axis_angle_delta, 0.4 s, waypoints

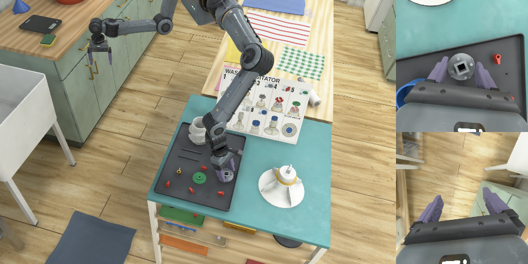R 529 -204 73, 8 13 -99, 97 -23 5, 94. L 167 701 35, -19 32 -93, 86 51 0, 62. Base. Camera 638 1391 1238, -28 -60 -75, -93 37 4

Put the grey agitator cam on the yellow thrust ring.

right position: -0.1 0.1 0.0
left position: -3.6 2.4 7.7; rotation: 0.01 -0.02 -1.00 4.8; gripper: 5.5
base: 0.0 0.0 0.0
